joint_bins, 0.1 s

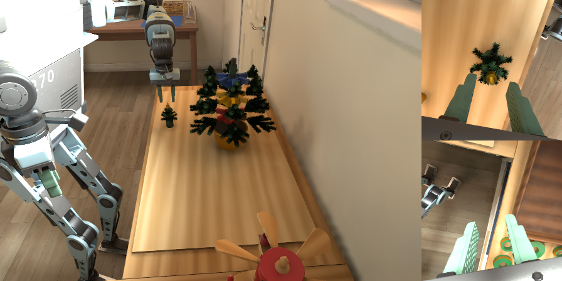R joints 116 78 -91 132 -83 94 12, 335 -339 297, 0 1 -100, 68 -74 0, 34. L joints 97 70 -102 133 -107 77 -7, 320 295 143, -1 -1 -100, -95 -31 1, 38. Torso joints 479. Base. Camera 727 -642 700, -19 77 -61, 97 23 0

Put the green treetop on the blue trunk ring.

128 128 128 128 128 128 128 78 125 127 127 126 124 125 128 88 128 128 128 128
